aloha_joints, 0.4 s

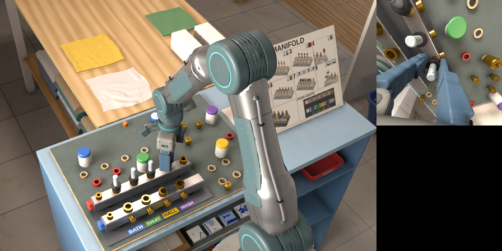R joints -2 24 121 1 35 132, 481 14 82, 1 1 -100, 75 -66 0, 25. Torso joints 214. Base. Camera -330 502 1172, 59 -40 -70, -52 -85 5
[-0.027, 0.413, 2.117, 0.012, 0.603, 2.309, 0.28, 0.214, 0.000, 0.000, 0.000]

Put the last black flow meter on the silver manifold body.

[-0.019, 0.406, 2.134, -0.002, 0.605, 2.982, 0.44, 0.213, 0.000, 0.000, 0.000]
